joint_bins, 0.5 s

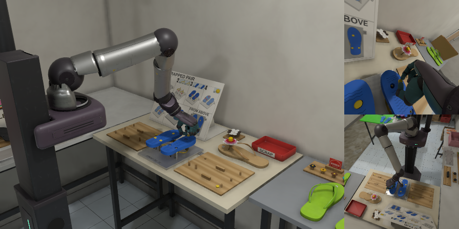R joints 26 77 38 93 63 -58 -46, 585 -53 75, 0 0 -100, 63 -78 0, 2, tips 18 34 107, 18 57 108, 7 45 65, -10 42 58, -22 41 53. Torso joints 871. Base. Camera -463 -1082 800, 63 68 -38, 73 -69 -3

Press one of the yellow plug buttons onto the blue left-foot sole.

127 129 128 128 128 129 129 0 127 128 127 128 128 128 128 128 128 128 128 128 128 128 128 128 128 128 128
